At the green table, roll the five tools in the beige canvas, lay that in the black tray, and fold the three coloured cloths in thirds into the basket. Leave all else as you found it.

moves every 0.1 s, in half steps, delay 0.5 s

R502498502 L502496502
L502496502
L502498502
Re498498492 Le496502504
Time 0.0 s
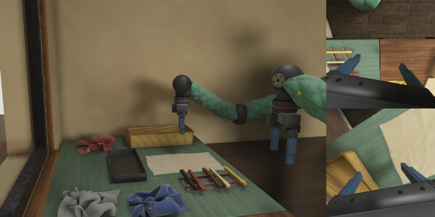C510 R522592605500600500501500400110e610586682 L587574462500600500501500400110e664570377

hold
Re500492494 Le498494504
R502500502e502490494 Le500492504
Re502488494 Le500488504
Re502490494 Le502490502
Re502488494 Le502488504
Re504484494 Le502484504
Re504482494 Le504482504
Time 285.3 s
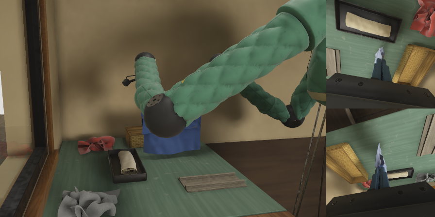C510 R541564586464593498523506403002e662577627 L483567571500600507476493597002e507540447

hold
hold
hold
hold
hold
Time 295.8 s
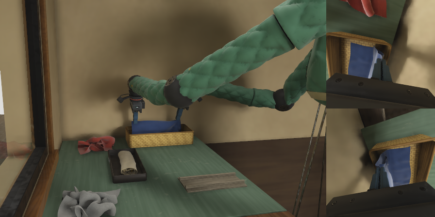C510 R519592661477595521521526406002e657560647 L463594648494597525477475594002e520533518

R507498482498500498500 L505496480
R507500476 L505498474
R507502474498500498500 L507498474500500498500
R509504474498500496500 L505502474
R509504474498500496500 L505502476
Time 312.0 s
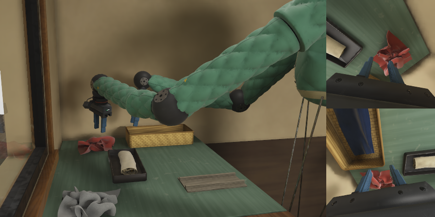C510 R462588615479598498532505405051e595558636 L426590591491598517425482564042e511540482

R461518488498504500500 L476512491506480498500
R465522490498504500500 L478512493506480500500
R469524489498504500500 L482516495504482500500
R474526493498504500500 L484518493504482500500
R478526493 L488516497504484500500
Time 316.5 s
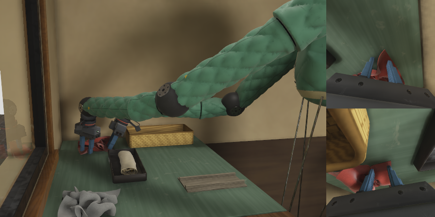C510 R436615606456589488527501404036e588561619 L413615590488599512409484538036e513537500

R504496500
R504498500 L506496500500500500496
hold
L504496500500500500496
hold
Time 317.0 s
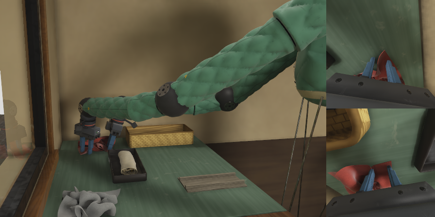C510 R436615606474596494528501404036e577552616 L412616590488599511409485539031e514537501

R502498500 L502496500500500500496
hold
L504496500502500500496
hold
L504496498500500502497
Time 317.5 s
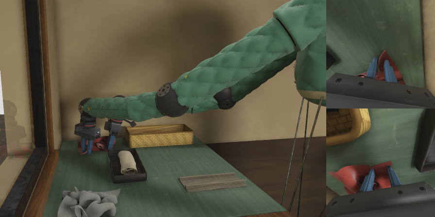C510 R436615606476597494528501404036e577552616 L413616590488599511409485539020e514537501

hold
L504494500500500500497
hold
R502498500 L504494500500500500497
R502502500
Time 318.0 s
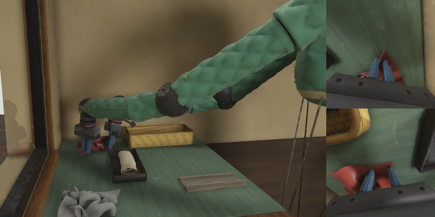C510 R436616606476597494528501404036e577552616 L413616590488599512409485539008e514538500

R502506500
R502508500 L502496498500500500505
hold
R502506500
hold
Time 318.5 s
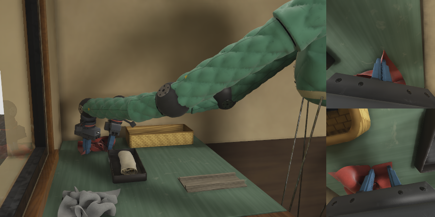C510 R436616606476597494528501404036e577552616 L413616590488599512409484539002e514538500

hold
hold
R502506500498500500496
hold
R504506500500500500496
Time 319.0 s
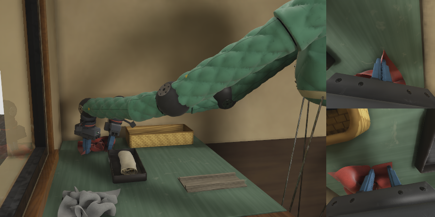C510 R436616606475597494528502404036e576552615 L413616590488599512409485539002e514537501

R504506500500500500497
hold
hold
R504508500498500500497
hold
R504506500498500500496
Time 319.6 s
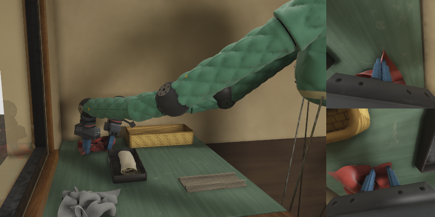C510 R435616606475597495528502404030e576552615 L413616590488599512409485539002e514537501

hold
R504506500500500500496
hold
R506508500498500498497
hold
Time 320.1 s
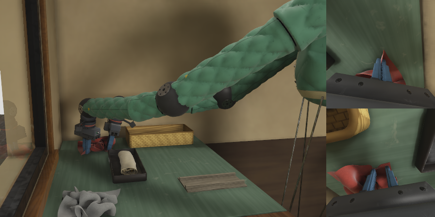C510 R435616606475597494528502404023e576552615 L413616590488599512409485539002e514537501

R506506500498500500497
hold
R504508500498500500496
hold
R504508498500500498497
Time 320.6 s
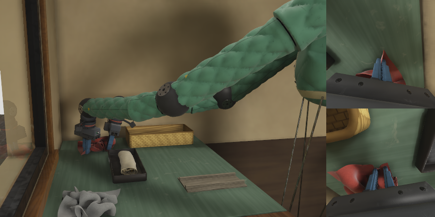C510 R435616606475597494528502404017e576552615 L413616590488599512409485539002e514537501

hold
R506506500498500498497
R506506500498500500500
R506508502
hold
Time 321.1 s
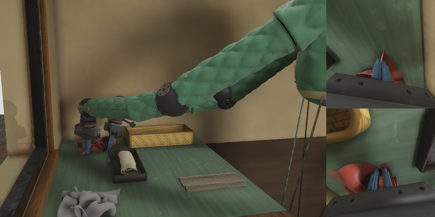C510 R435616606475597494528502404005e576552615 L413616590488599512409485539002e514537501

hold
R504508500500500498505
hold
hold
hold
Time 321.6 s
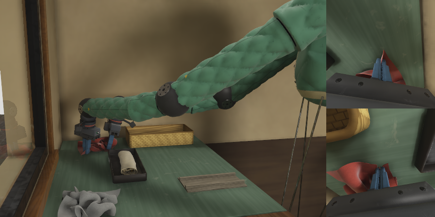C510 R435616606475597494528502404002e576552615 L413616590488599512409485539002e514537501

R506508502
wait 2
R506500502498502500500 L504488500
R506490502496502502500 L504482500
R508480500 L504474498
R508470500498500504500 L504468498502500500500
R508464498498502504500 L504464496
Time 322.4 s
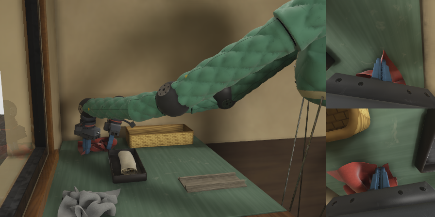C510 R435616606475597494528502404002e576552615 L413616590488599512409485539002e514537501

R510460498498502504500 L504462498502502500500
R512456495498500504500 L504456498502504502500
R514450495498500506500 L504450496502504502500
R516440491498500506500 L506442492504504504500
R521434487498500506500 L508434492504506506500
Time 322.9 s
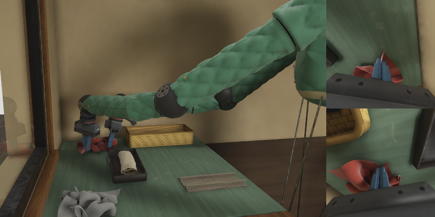C510 R436611606473596493527500404002e579554618 L413611590488599512409484539002e513538497

R527428483498500506500 L509426488504506506500
R529426481498500508500 L509424488504506506500e485484479
R529424481498500508500 L509424488504508506500
R531424485498498506500 L510422490504508506500
R531426487496498506500 L512426491502508504500
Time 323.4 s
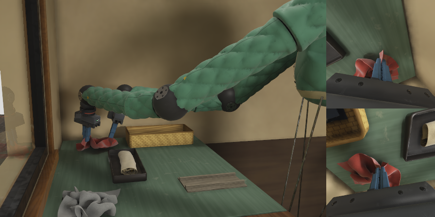C510 R440598604468594492527501404002e584557622 L413598588486598515411480542002e511539489

R531430487 L512428493500508504500
R532430489498500504500 L512428493498508504500
R532428493498502504500 L514428495498508504500
R534428494498502504500 L518426497498508504500
R536424494498500504500 L520422497498508504500
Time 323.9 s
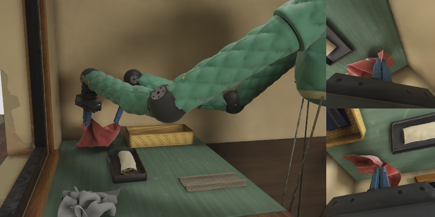C510 R447579599462592490527501404002e590560626 L416578585482596520415474547002e509537478

R536424494 L522422499498508504500
R536426496498500502500 L524426501498508502500
R538428498498502504500 L526428501498510502500
R540434500 L528434501496510504500
R542440500 L530440503496508504500
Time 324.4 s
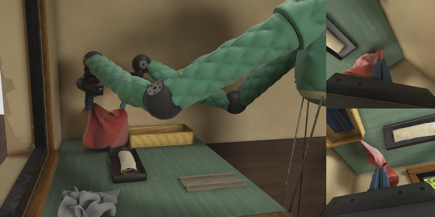C510 R455560597458590489526500404002e592560629 L419560584479596520420472553002e505533473

R542448502498500502500 L530448505498506502500
R542462504 L530460505498506500500
R542472504 L532470505498506502500
R546480506500500502500 L534480506498506502500
R548486508 L534486508500504500500
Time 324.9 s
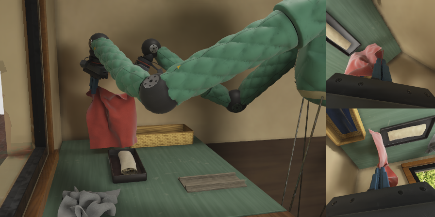C510 R465543596456589489526500403002e593559633 L425543584478596519425471560002e503528471

R548490508 L539490510500504498500
R548492508498502500500 L540490510498504498500
R550492510 L544490510498504498500
R554492510 L546490510498504498500
R554492510500500502500 L548492510498504496500
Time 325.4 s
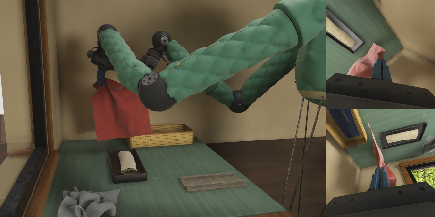C510 R476536597454588488526500403002e599561636 L433536585478596519428471563002e502527470

R557492511 L550494510498504496500
R559494511 L553494512500504494500
R559494511498500500500e540498540 L555494512500504494500
R559494511e547484560 L557492513498504494500
R563494513e548490548 L559494513498504494500e496494510
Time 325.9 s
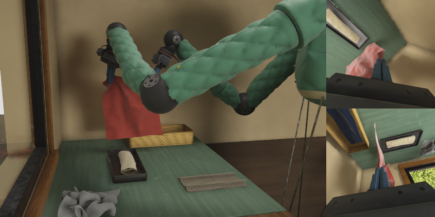C510 R489535600453587488525500403002e608565640 L444534588480596518430473566002e503529471

R565496513500500502500e550494540 L563494515498502492500e484472497
R567496511e555484558 L565494513500502492500e475458489
R567494513e555480556 L565492513500502490500e473452489
R567496515e554492536 L567494513500502490500e484468501
R569498513498500498500 L569496513500502490500e492482510
